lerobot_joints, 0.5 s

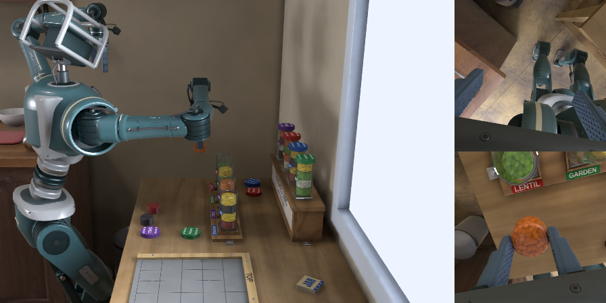R joints 93 36 -80 98 -86 101 -89, 464 -142 181, 0 0 -100, -48 -88 0, 43. L joints 13 135 32 115 -28 103 -139, 240 258 414, 0 0 -100, 0 -100 0, 110. Torso joints 398. Base. Camera -446 -1796 761, 50 81 -31, 85 -52 2
{"right_j1.pos": 92.9, "right_j2.pos": 36.0, "right_j3.pos": -80.2, "right_j4.pos": 98.3, "right_j5.pos": -86.0, "right_j6.pos": 100.9, "right_j7.pos": -88.7, "right_grip.pos": 39, "left_j1.pos": 12.9, "left_j2.pos": 135.4, "left_j3.pos": 32.3, "left_j4.pos": 114.5, "left_j5.pos": -28.1, "left_j6.pos": 102.6, "left_j7.pos": -139.2, "left_grip.pos": 100, "t1.pos": 398.2, "forward.pos": 0.0, "left.pos": 0.0, "turn_left.pos": 0.0}

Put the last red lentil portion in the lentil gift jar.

{"right_j1.pos": 93.6, "right_j2.pos": 33.7, "right_j3.pos": -80.6, "right_j4.pos": 80.0, "right_j5.pos": -89.2, "right_j6.pos": 101.2, "right_j7.pos": -105.0, "right_grip.pos": 37, "left_j1.pos": 13.0, "left_j2.pos": 135.3, "left_j3.pos": 32.3, "left_j4.pos": 114.5, "left_j5.pos": -28.1, "left_j6.pos": 102.6, "left_j7.pos": -139.2, "left_grip.pos": 100, "t1.pos": 398.2, "forward.pos": 0.0, "left.pos": 0.0, "turn_left.pos": 0.0}
